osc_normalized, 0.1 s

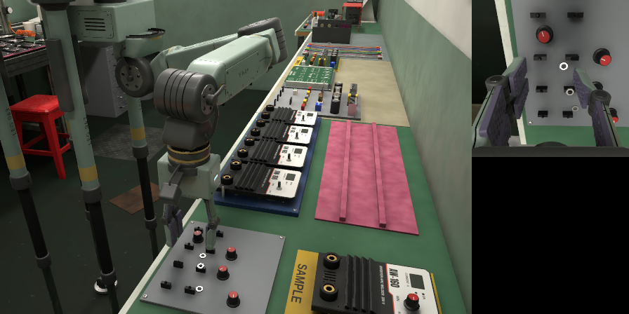R 523 -435 851, -3 1 -100, 100 -2 -3, 52. Base. Camera 735 -927 1264, -24 86 -45, 96 26 0

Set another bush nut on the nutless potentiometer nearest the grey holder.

[-0.001, -0.001, -0.009, 0.000, 0.000, 0.000, 0.13, 0.000, 0.000, 0.000]
